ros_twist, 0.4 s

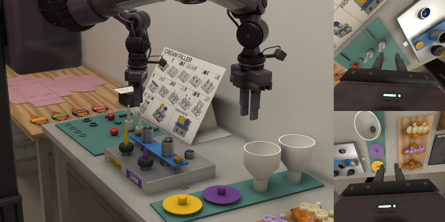R 475 -360 1145, 0 0 -100, 1 -100 0, 28. L 462 243 1008, 0 0 -100, -63 -78 0, 34. Base. Camera -366 -1400 1613, 47 82 -33, 87 -50 -1

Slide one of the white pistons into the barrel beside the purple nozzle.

right_twist: {linear: {x: 0.000, y: 0.001, z: 0.000}, angular: {x: 0.00, y: 0.00, z: 0.00}}
right_gripper: {position: 0.028}
left_twist: {linear: {x: 0.034, y: 0.067, z: -0.038}, angular: {x: 0.00, y: 0.00, z: 0.00}}
left_gripper: {position: 0.034}
cmd_vel: {linear: {x: 0.000, y: 0.000}, angular: {z: 0.000}}
